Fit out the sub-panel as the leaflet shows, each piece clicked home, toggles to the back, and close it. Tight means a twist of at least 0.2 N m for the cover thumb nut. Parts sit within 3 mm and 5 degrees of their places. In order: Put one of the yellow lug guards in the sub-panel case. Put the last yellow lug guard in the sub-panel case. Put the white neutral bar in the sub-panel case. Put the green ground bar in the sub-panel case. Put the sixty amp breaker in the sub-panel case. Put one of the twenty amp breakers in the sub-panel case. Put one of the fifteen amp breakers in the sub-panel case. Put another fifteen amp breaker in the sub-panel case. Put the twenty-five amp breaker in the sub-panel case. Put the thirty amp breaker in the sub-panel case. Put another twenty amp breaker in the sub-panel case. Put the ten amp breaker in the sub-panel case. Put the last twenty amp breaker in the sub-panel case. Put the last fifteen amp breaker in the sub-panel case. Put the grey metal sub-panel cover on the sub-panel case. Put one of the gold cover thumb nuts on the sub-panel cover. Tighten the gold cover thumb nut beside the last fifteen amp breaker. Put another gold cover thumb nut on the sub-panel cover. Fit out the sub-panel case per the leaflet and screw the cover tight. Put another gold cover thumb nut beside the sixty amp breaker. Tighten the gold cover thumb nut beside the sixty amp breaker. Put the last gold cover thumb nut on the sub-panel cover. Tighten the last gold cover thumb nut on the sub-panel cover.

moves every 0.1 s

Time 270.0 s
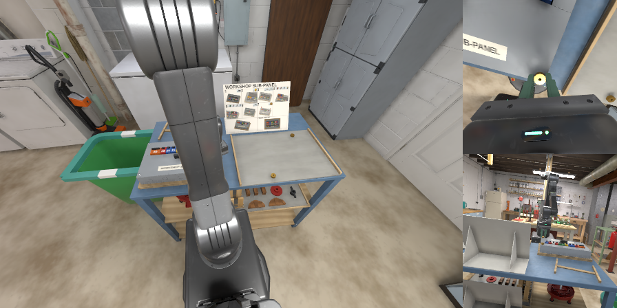C548 R483649358500600500587501550025e483514306

hold
hold
R500500500500498500500
R500500500500488500500
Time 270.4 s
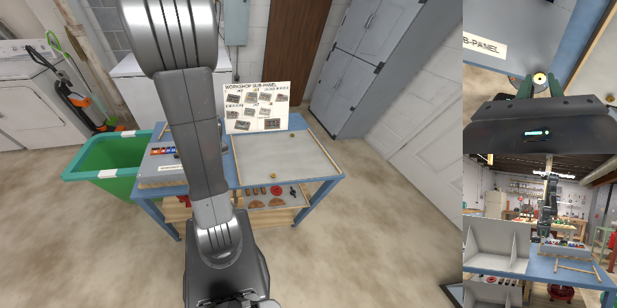C548 R483649357500600499585501553033e483514306

R500499500500475500500
R500499500500461500500
R500500499501450500500
R500500499500446500500
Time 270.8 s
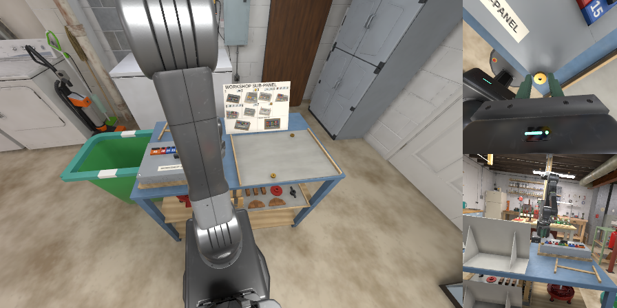C548 R483649357500600500537500593033e483514306

R500500500500445500500
R500500500500445500500
R500500499500445500500
R500499500500445500500
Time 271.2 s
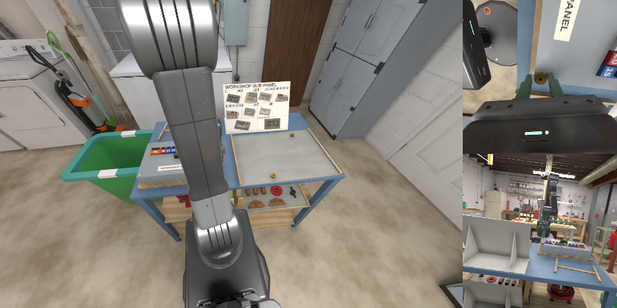C548 R483649357500600500455500589033e483514306

R500499500500444500500
R500500500500444500500
R500500500500445500500
R500500500499445500500
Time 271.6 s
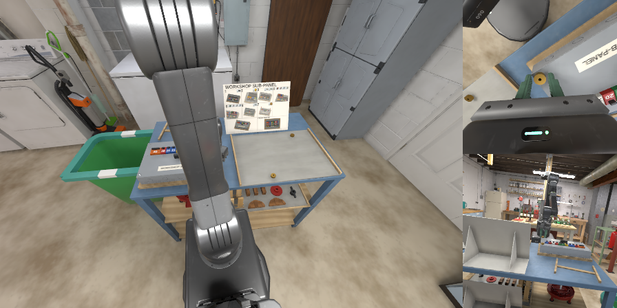C548 R483649357500600500403500526033e483514306

R500500499499445500500
R500500499500445500500
R500499499500444500500
R500499500500444500500
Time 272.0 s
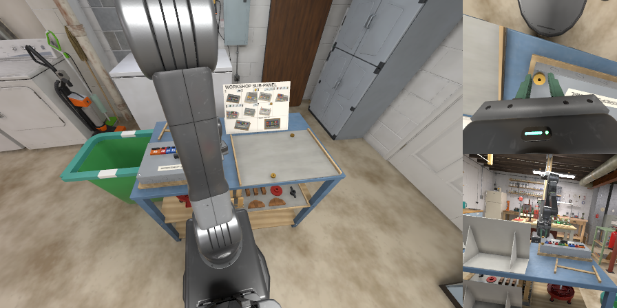C548 R483649357500600500417500444033e483514306

R500500500500445500500
R501500500500445500500
R501500499500445500500
R500500499500445500500
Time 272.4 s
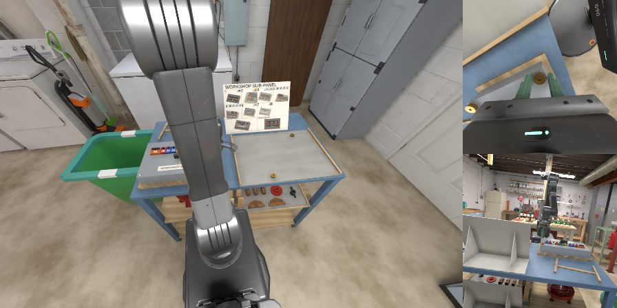C548 R483649357500600500486500401033e483514306

R500500500500444500500
R500499500500444500500
R500499500500445500500
R500500499500445500500
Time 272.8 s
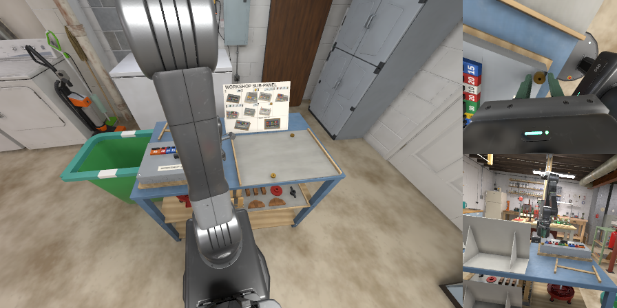C548 R483649357500600500565500424033e483514306

R500500499500447500500
R500500500500456500500
R500500500500468500481
R500500500500483500500
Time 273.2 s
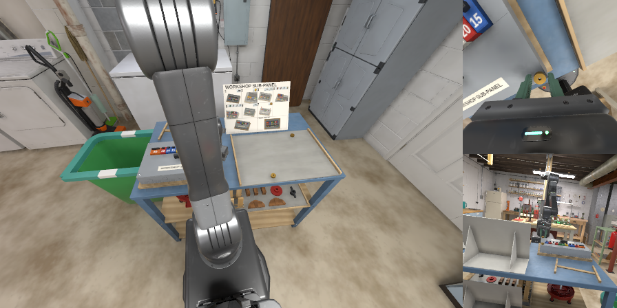C548 R483649357500600500596500473033e483514306

hold
hold
hold
hold
R500499499500502500500
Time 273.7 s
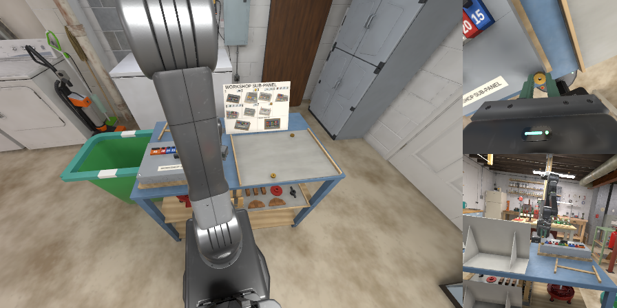C548 R483649357500600500597500474023e483514306

R500499499500512500500
R500500499500524500500
R500500499500539500500
R500500499500550500500
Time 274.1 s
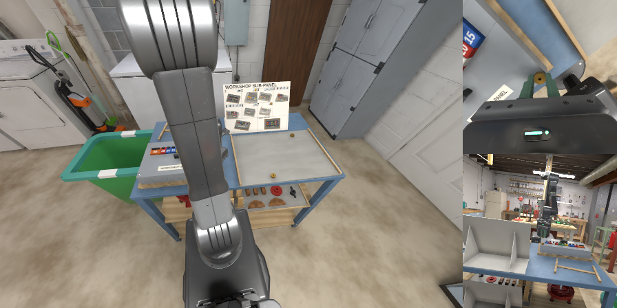C548 R483649357500600500581500442023e483514306

R500500499500554500500
R500500499500555500500
R501500499500556500500
R501500499500556500500
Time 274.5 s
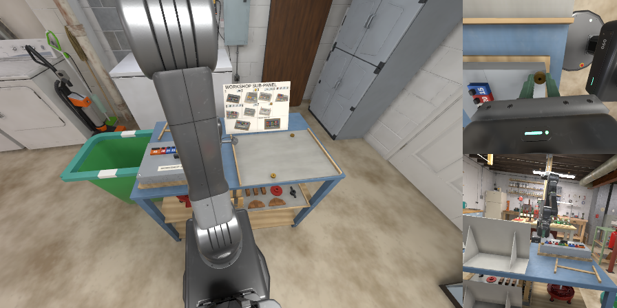C548 R483649357500600500511500401023e483514306

R501500499500555500500
R501500499500555500500
R501500499500556500500
R501500498500556500500
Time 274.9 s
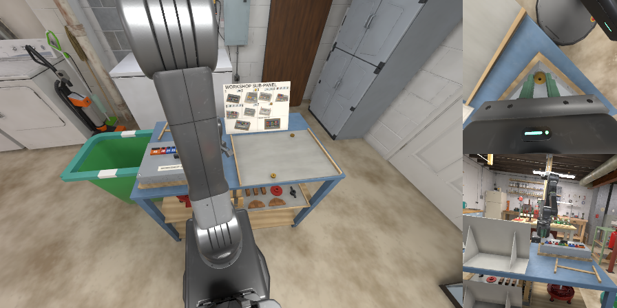C548 R483649358500600500433500426023e483514306

R500499498500555500500
R500499498500555499500
R500499498500555499500
R500500498500556500500
